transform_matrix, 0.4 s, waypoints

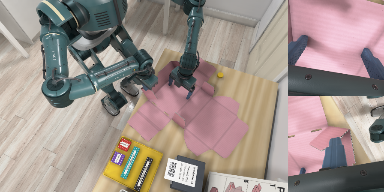R 403 -105 93, 0 5 -100, -100 4 0, 0. L 505 24 16, 0 -10 -100, 100 -3 0, 103. Base. Camera 723 -426 865, -34 32 -88, 74 67 -4
right matrix: -0.040 -0.999 0.001 0.403 -0.998 0.040 0.045 -0.105 -0.045 0.001 -0.999 0.093; gripper: 0.000
left matrix: 0.031 1.000 -0.003 0.505 0.995 -0.031 -0.097 0.024 -0.097 0.000 -0.995 0.016; gripper: 0.103
base: 0.000 0.000 0.000

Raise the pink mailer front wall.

right matrix: -0.038 -0.999 0.006 0.452 -0.999 0.038 0.007 -0.108 -0.007 -0.005 -1.000 0.079
left matrix: 0.037 0.999 -0.010 0.504 0.994 -0.038 -0.098 0.025 -0.098 -0.006 -0.995 0.005; gripper: 0.104
